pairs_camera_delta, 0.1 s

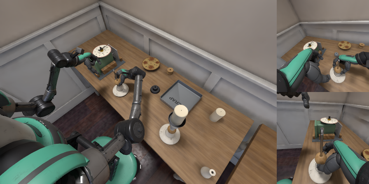R -138 -73 869, -46 60 65, -35 -80 48, 37, tips 15 19 124, 24 71 125, 6 70 125, -11 43 56, -22 42 51. L -231 -143 727, 49 47 73, -2 85 -53, 40, tips 15 -9 124, 15 -84 126, 6 -44 74, -10 -40 66, -21 -39 59. Base. Camera 794, -8 -53 -84

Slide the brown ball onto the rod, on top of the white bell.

R: position x=+0 y=+0 z=+0 rotation rx=+0.0 ry=+0.1 rz=-0.1 grip=-15 thumb thumb_x=+3 thumb_y=+22 thumb_z=-5 index index_x=-3 index_y=-14 index_z=-4 middle middle_x=+0 middle_y=-8 middle_z=-3 ring ring_x=+0 ring_y=+0 ring_z=+0 little little_x=+0 little_y=+0 little_z=+0 | L: position x=+0 y=+0 z=+0 grip=-1 thumb thumb_x=+0 thumb_y=+0 thumb_z=+0 index index_x=+0 index_y=+0 index_z=+0 middle middle_x=+0 middle_y=+0 middle_z=+0 ring ring_x=+0 ring_y=+0 ring_z=+0 little little_x=+0 little_y=+0 little_z=+0 | base forward=+0 left=+0 turn_left=+0.0
